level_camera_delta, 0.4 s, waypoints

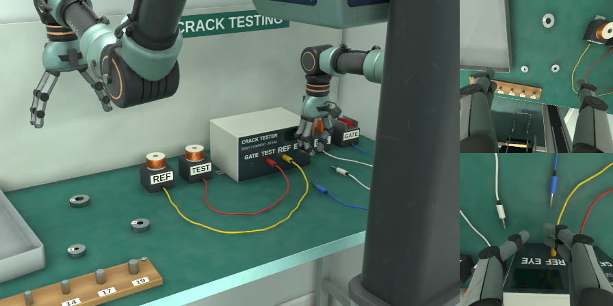R 219 529 1309, 0 100 -1, -82 0 -58, 22, tips 0 -20 145, 12 19 147, -12 19 146. L -319 337 1035, 0 100 0, 79 0 61, 126, tips 0 75 145, 12 -74 147, -12 -74 147. Base. Camera 616, 0 38 92, 100 0 0

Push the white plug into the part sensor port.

R582519509500500500501t500500500i500501500m500501500 L500500500 B500500500
